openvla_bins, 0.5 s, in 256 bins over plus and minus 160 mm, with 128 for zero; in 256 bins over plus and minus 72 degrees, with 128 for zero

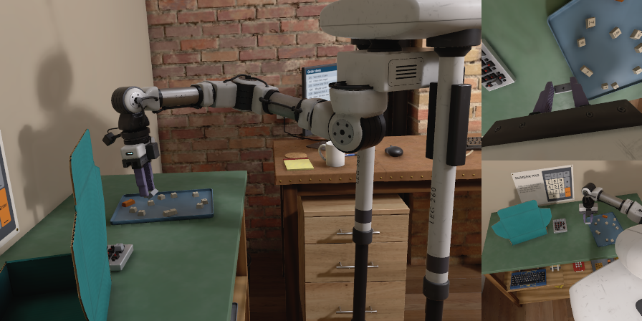R -235 71 1179, 14 96 25, 17 -27 95, 32. Base. Camera 475, -5 -96 -27

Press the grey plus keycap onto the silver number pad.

107 140 86 102 65 123 2 128 128 128
